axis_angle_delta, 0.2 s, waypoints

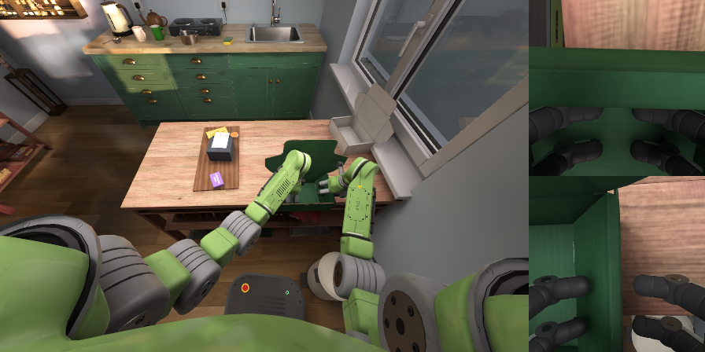R 523 -245 827, 26 10 -96, 12 -99 -8, 31, tips 19 -27 130, 18 20 131, -18 20 130, -18 -33 130. L 508 -75 780, 0 -1 -100, 99 12 0, 21, tips 18 19 130, 18 -19 130, -18 -19 131, -18 19 131. Base. Camera 100 7 1519, 57 5 -82, 9 -100 0

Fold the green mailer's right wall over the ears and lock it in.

right position: -0.2 -0.2 -1.0; rotation: -0.45 0.80 0.40 1.2; gripper: 2.8; thumb: 0.0 -0.2 0.0; index: 0.0 -0.5 0.0; middle: 0.0 -0.5 0.0; ring: 0.0 0.1 0.0
left position: -0.2 0.3 -1.2; rotation: 0.84 0.50 -0.21 0.5; gripper: 2.7; thumb: 0.0 0.0 0.0; index: 0.0 -0.6 0.5; middle: 0.0 0.0 0.2; ring: 0.0 0.1 0.0
base: 0.0 0.0 0.0
